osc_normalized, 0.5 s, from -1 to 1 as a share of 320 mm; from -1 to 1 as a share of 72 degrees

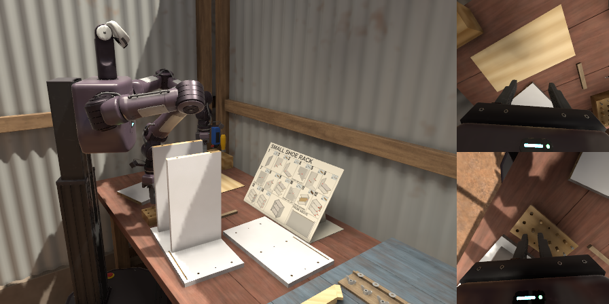R 211 -99 91, 0 0 -100, 35 94 0, 20. L 444 269 159, 1 -1 -100, -6 -100 1, 66. Base. Camera 337 -1392 711, 13 94 -31, 99 -13 1

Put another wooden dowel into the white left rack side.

[0.000, 0.000, -0.047, 0.000, 0.000, 0.000, 0.64, 0.000, 0.000, 0.000, 0.000, 0.000, 0.000, -0.20, 0.000, 0.000, 0.000]
